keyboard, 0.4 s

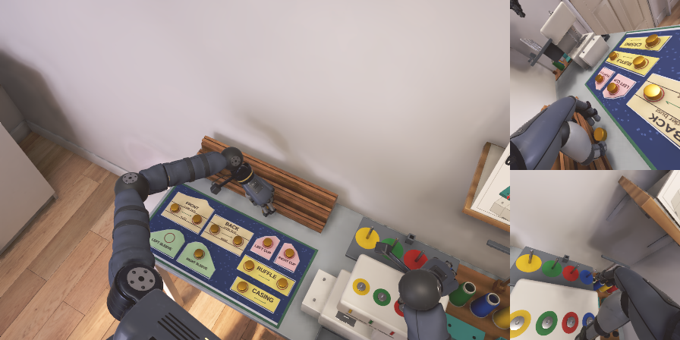R 361 977 327, 0 100 0, 80 0 60, 96, tips 15 -12 123, 21 106 124, 4 106 125, -13 107 122, -28 104 102. L -4 1278 693, 10 99 7, -75 3 66, 36, tips 15 -21 124, 24 -72 125, 7 -73 125, -10 -40 66, -21 -39 59. Camera 2085, -2 83 55, 100 2 0

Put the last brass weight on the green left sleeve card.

L> d14 f2 w6 q2 l1 x1
